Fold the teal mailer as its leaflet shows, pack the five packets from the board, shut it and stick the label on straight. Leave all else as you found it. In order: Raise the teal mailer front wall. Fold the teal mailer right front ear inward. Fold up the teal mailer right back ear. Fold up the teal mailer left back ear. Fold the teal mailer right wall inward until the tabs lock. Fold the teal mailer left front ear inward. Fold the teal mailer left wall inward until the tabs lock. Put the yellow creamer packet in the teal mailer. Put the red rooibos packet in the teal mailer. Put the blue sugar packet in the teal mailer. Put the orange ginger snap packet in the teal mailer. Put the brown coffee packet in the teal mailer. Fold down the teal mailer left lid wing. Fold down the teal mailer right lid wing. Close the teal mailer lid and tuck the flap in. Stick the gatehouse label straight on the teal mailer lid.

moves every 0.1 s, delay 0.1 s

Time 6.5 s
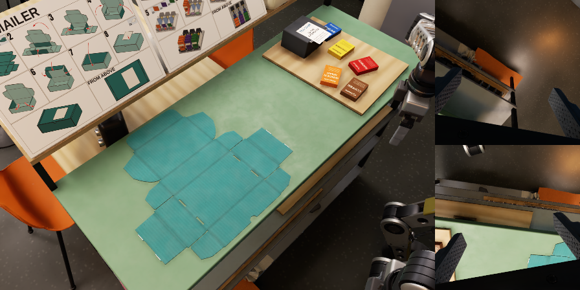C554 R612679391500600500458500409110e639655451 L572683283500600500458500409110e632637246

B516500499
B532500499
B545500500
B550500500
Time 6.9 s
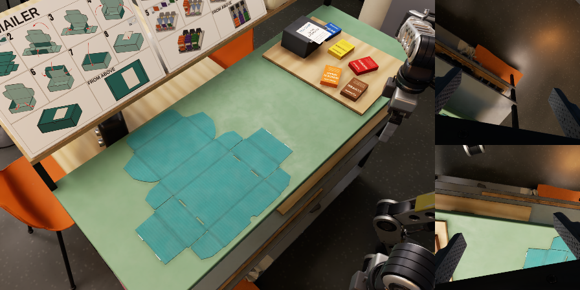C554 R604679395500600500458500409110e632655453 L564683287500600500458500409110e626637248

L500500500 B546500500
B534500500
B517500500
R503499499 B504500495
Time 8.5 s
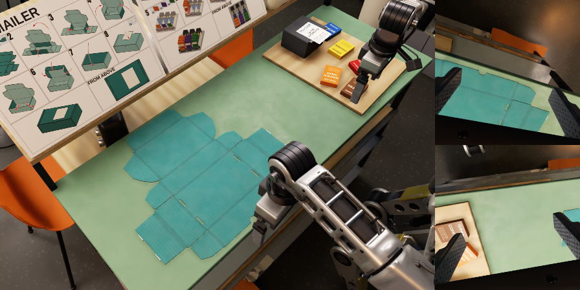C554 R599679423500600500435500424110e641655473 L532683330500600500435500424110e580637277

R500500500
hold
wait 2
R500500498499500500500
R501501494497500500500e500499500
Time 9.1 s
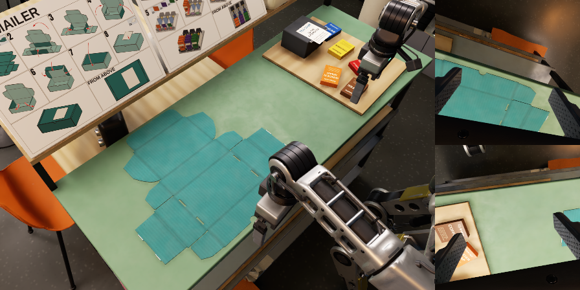C554 R599679423500600500435500424110e641655473 L532683330500600500435500424110e580637277

R501501489495500499500e501497501
R502501484494499499500e500494499
R503501480492499499500e500495499
R504500476490500498500e500494499
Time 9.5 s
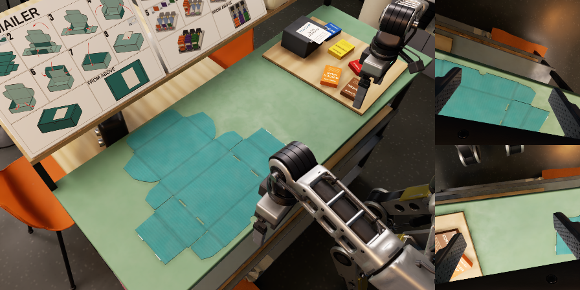C554 R600680417501600492436495424110e641654473 L532683330500600500435500424110e580637277

R505499472488501497500e501492500
R506498468486502496500e501493500
R507496465484503495500e501493500
R509494462482504494500e502493501
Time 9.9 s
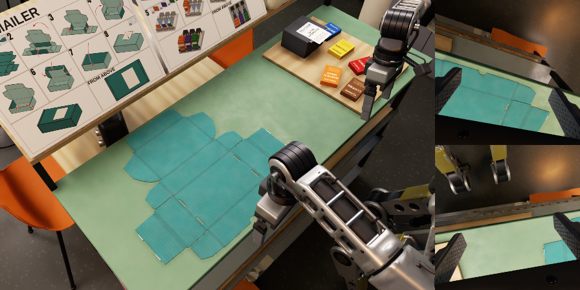C554 R602679404506596473433483427110e641651472 L532683330500600500435500424110e580637277

R509490460481506493500e502490500
R508487459480508491500e502488499
R507484458479510489500e502489499
R504480459478513488500e503489500
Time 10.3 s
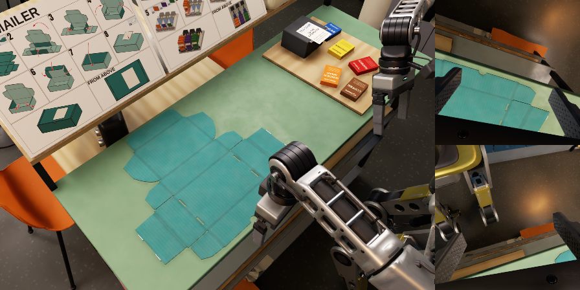C554 R606674386512583446424473441110e641646472 L532683330500600500435500424110e580637277

R500477461478516486500e504488500
R494474464478519485500e504487499
R487473468478521483500e504487499
R480473474478524482500e504487499
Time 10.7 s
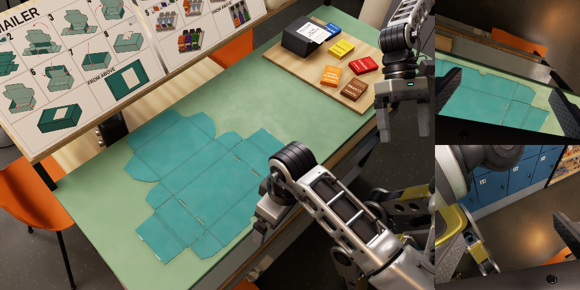C554 R605664369510558419407477472110e642640471 L532683330500600500435500424110e580637277

R471474480479527481500e505487499
R463477488480530481500e505486498
R457481497481533480500e505486498
R453486506482534478500e505487498
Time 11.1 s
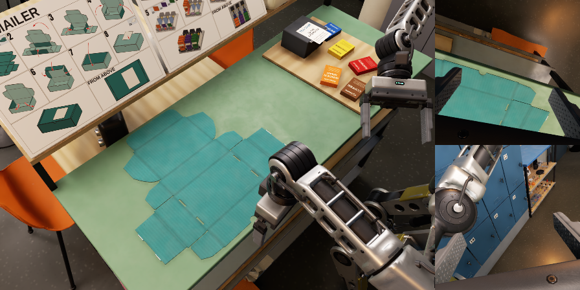C554 R591653361484531406402504518110e644634470 L532683330500600500435500424110e580637277

R452492512481535475500e502489495
R455497513479536470500
R462503512476535465500
R469510511473534461500
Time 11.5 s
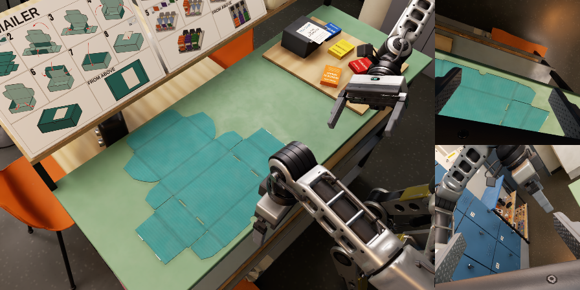C554 R571650366446519418434552555110e645629468 L532683330500600500435500424110e580637277

R477518509470533458500e491499489
R486525508470533458500
R494531508473532460500
R501537510476532462500e489502489
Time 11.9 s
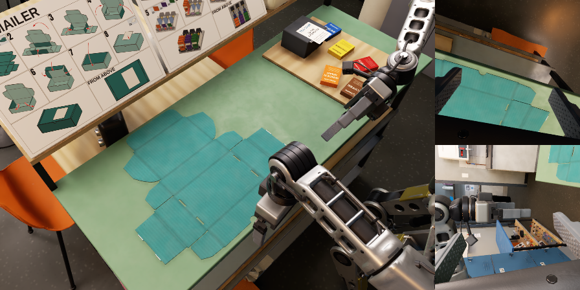C554 R562659370424529442509593535110e641629463 L532683330500600500435500424110e580637277

R508540512479532464500e491499488
R514540512483531467500e491501488
R519538513487530470500e492502489
R524536513490529473500e493501490
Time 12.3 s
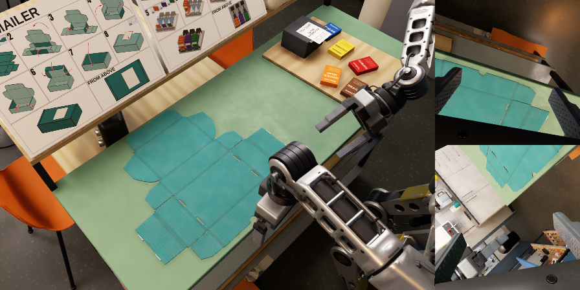C554 R567677375425557466563577489110e637630459 L532683330500600500435500424110e580637277

R527533513493528476500
R528528513495526479500
R528524512497523482500
R526520511499520484500
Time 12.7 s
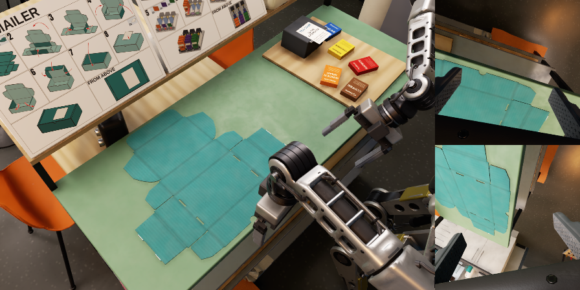C554 R579691381439578488573549453110e634631455 L532683330500600500435500424110e580637277

R524515510501517487500
R522511508502514490500
R518509507502511492500
R513507505501508493500
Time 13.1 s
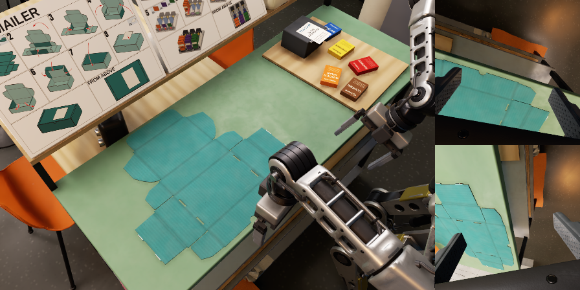C554 R589697385453588502567537436110e632631452 L532683330500600500435500424110e580637277

R509504504501506496500e497505499
R504501502501503498500e498503500
hold
hold
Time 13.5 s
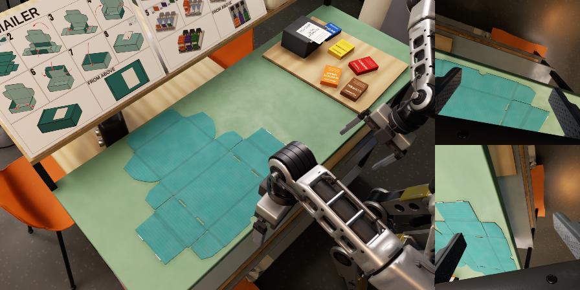C554 R592698387459591507564534431110e631632451 L532683330500600500435500424110e580637277

hold
R500500500
L496500500501499501500
L489501499502498502500e497508499
L481502499504496503500e493514500
L473503498506494504500e491520500
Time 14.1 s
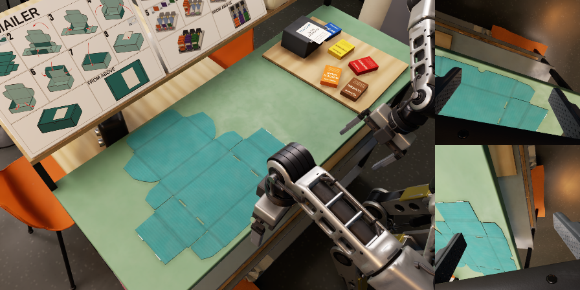C554 R592698387459591507564534432110e631632451 L530683330498600501436500423110e579638277

L466505498507492506500e489525501
L461507498508491506500e486528504
L456510499508490506500e481533509
L453514501508489505500
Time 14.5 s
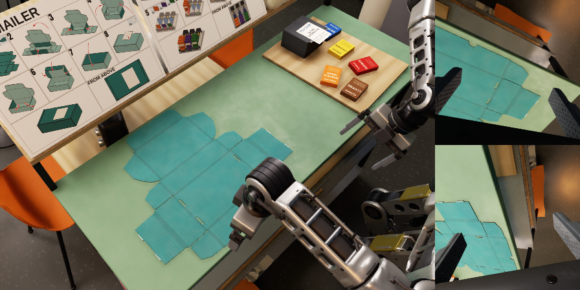C554 R592698387459591507564534432110e631632451 L515685329490599511445504416110e574649278

L453518504507488504500
L454521508506489504500e477531524
L456522514504490503500e476524530
L459522520502490502500e475522537
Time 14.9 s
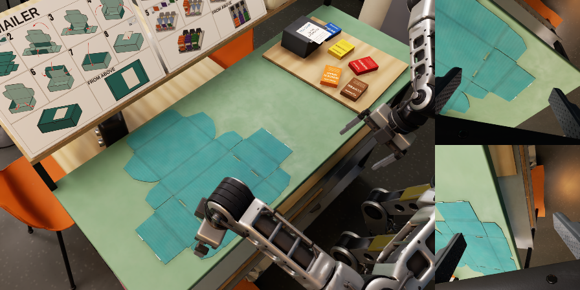C554 R592698387459591507564534432110e631632451 L495693330482596520460511409110e564664286

L463521526500491501500e476518542
L468519529499493500500
L474515531497495501500
L479511532495496501500
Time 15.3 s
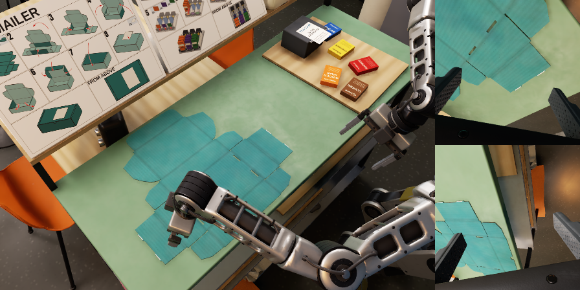C554 R592698387459591507564534432110e631632451 L478702341479596519472513405110e553672305

L483506531495497501500
L488502529495498501500
L491499524495499502500
L494498519496499502500
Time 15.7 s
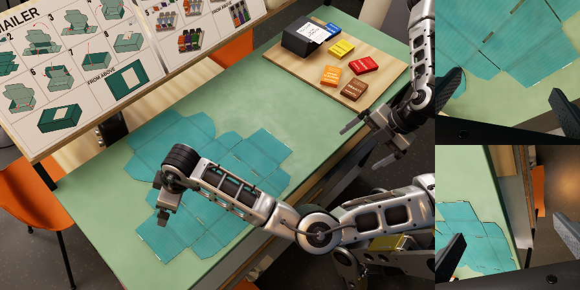C554 R592698387459591507564534432110e631632451 L471705354478597511476506403110e548671323

L496498514497499501500
L498499508
L499499503499500500500
hold
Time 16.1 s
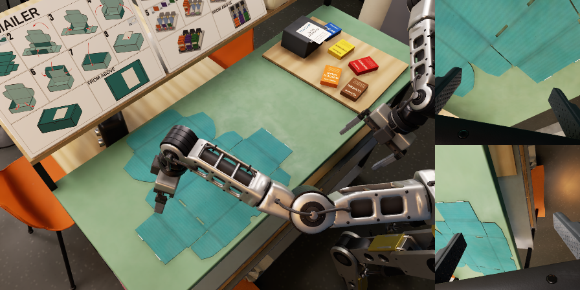C554 R592698387459591507564534432110e631632451 L469705361477597506477501403110e546669330

hold
R500508500500500500460 L500510500500500500470
R500515500500500500460 L500521499
R500517500499500500460 L500532499
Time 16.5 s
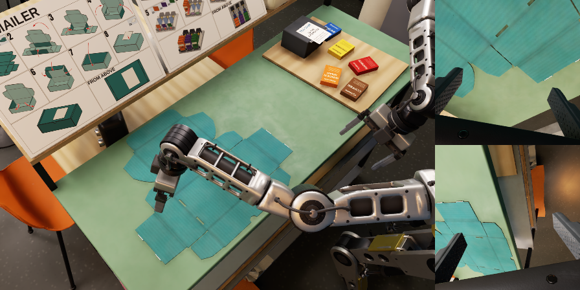C554 R592700387459591507564534431096e631632451 L469706361477597506477500403092e546669331

R501516500499500500460 L500536500500500501500
R500509500500500500460 L500532501
R500503500500500500470 L500524500
L500513500
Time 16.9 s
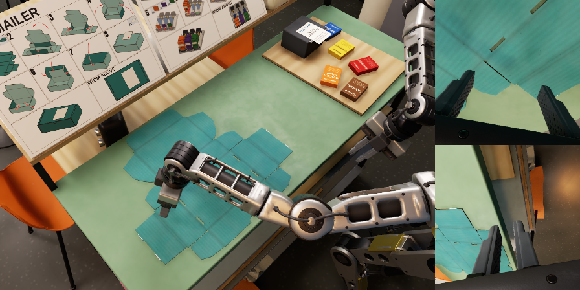C554 R592706387459591506564534431016e629635451 L469720361476597505477500403080e548676329

R500500500 L500504500
hold
hold
L500507500
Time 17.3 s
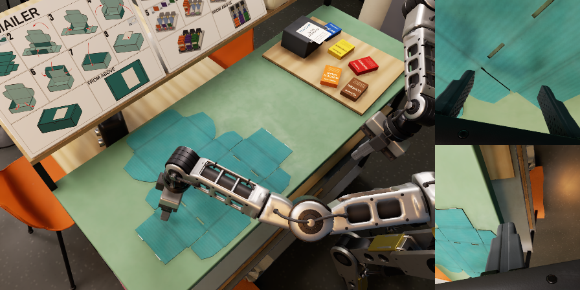C554 R592706387459591506564534431000e629636451 L469724361476597506477500403080e548678329

L500514501500501500500
L500516501
L500515501
L501509500
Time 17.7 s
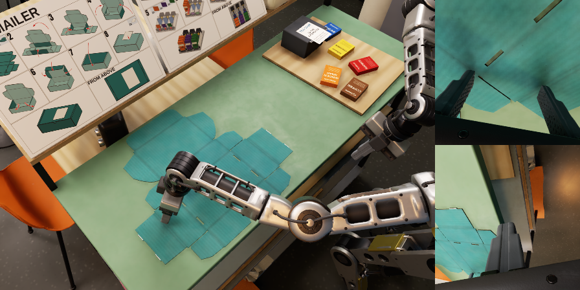C554 R592706387459591506564534431000e629636451 L469729361476597506476500403080e548679330

L502503501500501500500
L510502506500503500500
L520502511500506499500
L527502514500508499500
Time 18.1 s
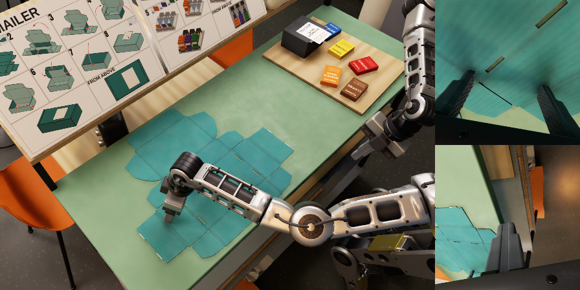C554 R592706387459591506564534431000e629636451 L472730363476597507473500404080e549681328

L530502515500508499500
L531502515500509499500
L531502515500509499500
L531503516500509499500
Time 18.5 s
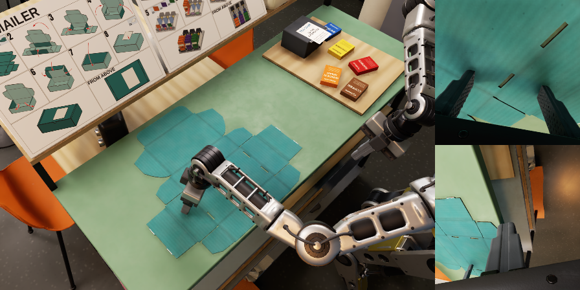C554 R592706387459591506564534431000e629636451 L485730369477597510461500408080e552686319

L531502516500509499500
L531503516500509499500
L530502516500509499500
L530502516499509499500
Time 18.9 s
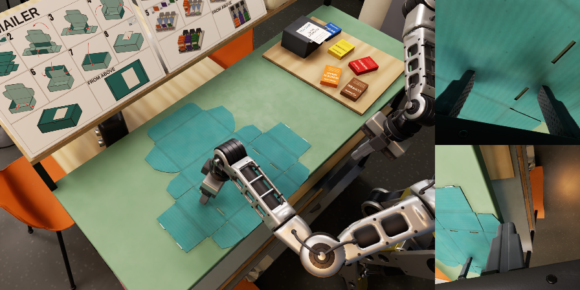C554 R592706387459591506564534431000e629636451 L498730376478597513449500414080e554688314

L530503516499509499500
L530502516500509500500
L531503516500509499500
L530503516500509499500
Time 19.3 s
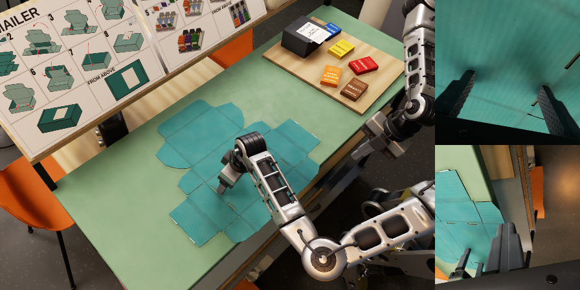C554 R592706387459591506564534431000e629636451 L511730383480597515438500421079e556690313

L530502516500509500500
L528503515500508500500
L524503513500507499500
L515503508499504499500
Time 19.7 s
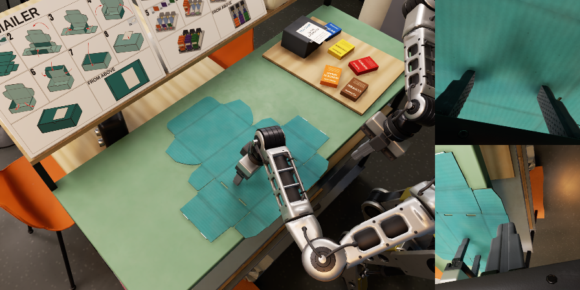C554 R592706387459591506564534431000e629636451 L523730389482597518429500429079e557692313

hold
hold
hold
L493494496500499500500
